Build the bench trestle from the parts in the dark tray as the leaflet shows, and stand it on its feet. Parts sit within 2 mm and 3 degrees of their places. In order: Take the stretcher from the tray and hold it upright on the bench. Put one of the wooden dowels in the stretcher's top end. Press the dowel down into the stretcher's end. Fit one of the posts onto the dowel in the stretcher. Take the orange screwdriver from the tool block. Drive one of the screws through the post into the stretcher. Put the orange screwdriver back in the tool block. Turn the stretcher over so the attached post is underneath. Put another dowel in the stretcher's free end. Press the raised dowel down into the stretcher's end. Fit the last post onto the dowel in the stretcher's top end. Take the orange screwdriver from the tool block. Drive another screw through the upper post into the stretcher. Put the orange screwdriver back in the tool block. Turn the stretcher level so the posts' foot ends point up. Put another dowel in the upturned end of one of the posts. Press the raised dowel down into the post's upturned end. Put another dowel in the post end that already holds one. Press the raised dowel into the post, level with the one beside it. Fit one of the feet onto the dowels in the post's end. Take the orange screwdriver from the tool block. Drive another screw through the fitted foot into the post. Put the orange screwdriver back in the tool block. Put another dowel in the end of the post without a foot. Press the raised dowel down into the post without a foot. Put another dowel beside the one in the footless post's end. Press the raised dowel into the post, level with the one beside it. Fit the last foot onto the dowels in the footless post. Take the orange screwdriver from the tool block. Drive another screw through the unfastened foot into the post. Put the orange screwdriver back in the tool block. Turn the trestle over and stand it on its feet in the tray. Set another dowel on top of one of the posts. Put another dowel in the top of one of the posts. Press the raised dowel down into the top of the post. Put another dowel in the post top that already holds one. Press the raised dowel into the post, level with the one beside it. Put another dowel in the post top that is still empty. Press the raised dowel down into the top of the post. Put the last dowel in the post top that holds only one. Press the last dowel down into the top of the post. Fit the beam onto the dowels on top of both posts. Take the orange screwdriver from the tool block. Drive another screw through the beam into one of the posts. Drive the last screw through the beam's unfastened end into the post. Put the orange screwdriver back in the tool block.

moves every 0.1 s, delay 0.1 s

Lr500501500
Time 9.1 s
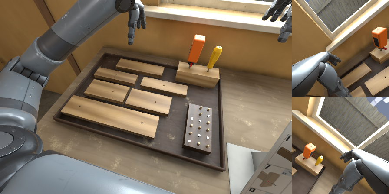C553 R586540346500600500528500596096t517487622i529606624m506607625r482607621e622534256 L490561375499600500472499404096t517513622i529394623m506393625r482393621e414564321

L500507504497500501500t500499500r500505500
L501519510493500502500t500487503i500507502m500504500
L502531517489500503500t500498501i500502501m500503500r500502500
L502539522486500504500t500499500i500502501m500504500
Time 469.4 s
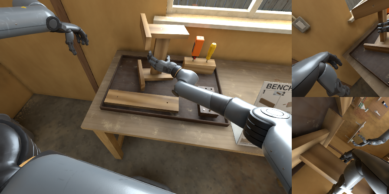C553 R517615410486500599401492486092t517492623i529601625m506601624r483601621e578578290 L419591397500600500470500405067t517495623i527411624m506412625r484412621e386524290

hold
hold
Rt500506500i499494500m500495500r500495500
hold
Rt500505500i500495500m500495500r500495500
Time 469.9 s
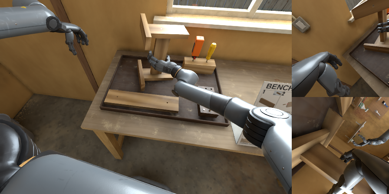C553 R517615410487500599401492487086t517496624i528597625m506598624r483598621e578578290 L419591397500600500470500405067t517495623i527411624m506412625r484412621e386524290

Rt500505500i500495500m500495500r500495500
Rt500506500i499495500m500495500r500495500
Ri500495500m500495500r500495500
Rt500505500i500495500m500495500r500495500
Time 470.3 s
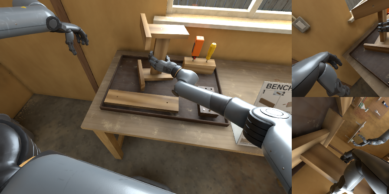C553 R517615410487500599401492487073t517502624i528591625m506592624r483592621e578578290 L419591397500600500470500405067t517495623i527411624m506412625r484412621e386524290

Rt500505500i500499500m500495500r500495500
Rt500505500m500495500r500495500
Rt500508500i500495500m500498500r500498500
Rt501527498i499483500m500493500r500496500
Rt503544491i498474497m500488498r500494500
Rt504549488i498472497m500485498r501492500
Rt504549487i498470496m500484498
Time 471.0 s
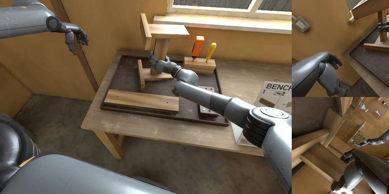C553 R517615410487500599401492487063t517508624i527588625m506588625r484588621e578578290 L419591397500600500470500405067t517495623i527411624m506412625r484412621e386524290

Rm500484497
R500499500t504549486
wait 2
R500497500
R500494500
R500489500
R499485500501499499500
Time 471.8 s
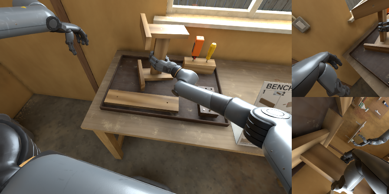C553 R517615410487501599401492487063t517508624i527588625m506588624r484588621e579578289 L419591397500600500470500405067t517495623i527411624m506412625r484412621e386524289

R498483499501499497500
R497485498501500494500
R495482498501500490500
R494480498501500487500
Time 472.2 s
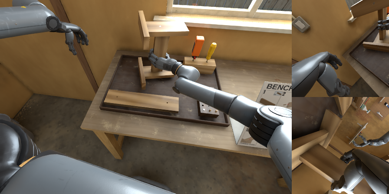C553 R517611410487501599401498487063t517508624i527587625m506588624r484588621e581576289 L419591396500600500470500405067t517495623i527411624m506412625r484412621e386524289

R494479499501500483500
R493481498501500481500
R493481498501500480500
R492485498501500480500
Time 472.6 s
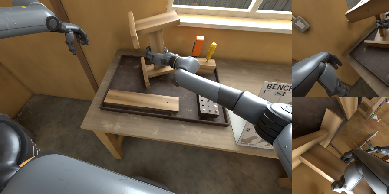C553 R514604410487503599404524487063t517508624i527587625m506588624r484588621e584573289 L419591396500600500470500405067t517495623i527411624m506412625r484412621e386524289

R492488498501500480500e494498504
R492491498501501480500e492499504
R493495498501501480500e491495506
R492497498502501480500e490492508
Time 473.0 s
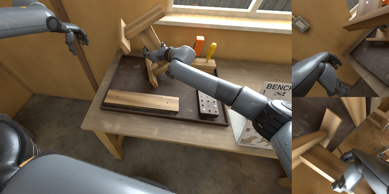C553 R511600410489506599417554488063t517509624i527588625m506588624r484589621e582572290 L419591396500600500470500405067t517495623i527411624m506412625r484412621e386524289

R493501498502501481500
R493504498502501480500
R493507498502502480500
R493510498502502480500
